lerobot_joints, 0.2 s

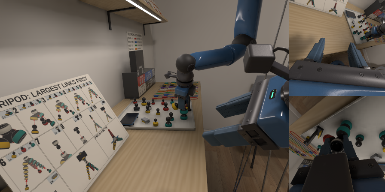R joints -21 -1 89 -24 -101 -123, 384 -193 899, -7 -46 -88, 60 69 -41, 33. L joints 43 3 92 60 -103 117, 448 304 1024, 44 -75 -50, -62 -65 43, 60. Torso joints 845. Base. Camera 589 593 1167, -3 -96 -26, -100 5 -8
{"right_j1.pos": -21.3, "right_j2.pos": -1.3, "right_j3.pos": 88.9, "right_j4.pos": -24.3, "right_j5.pos": -101.4, "right_j6.pos": -122.8, "right_grip.pos": 36, "left_j1.pos": 43.1, "left_j2.pos": 2.6, "left_j3.pos": 91.7, "left_j4.pos": 60.2, "left_j5.pos": -103.3, "left_j6.pos": 117.4, "left_grip.pos": 63, "t1.pos": 845.2, "forward.pos": 0.0, "left.pos": 0.0, "turn_left.pos": 0.0}

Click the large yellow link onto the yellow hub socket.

{"right_j1.pos": -20.5, "right_j2.pos": -2.4, "right_j3.pos": 94.3, "right_j4.pos": -24.1, "right_j5.pos": -103.6, "right_j6.pos": -121.4, "right_grip.pos": 0, "left_j1.pos": 43.2, "left_j2.pos": 2.5, "left_j3.pos": 92.1, "left_j4.pos": 60.3, "left_j5.pos": -103.6, "left_j6.pos": 117.5, "left_grip.pos": 63, "t1.pos": 844.5, "forward.pos": 0.1, "left.pos": 0.1, "turn_left.pos": 0.0}
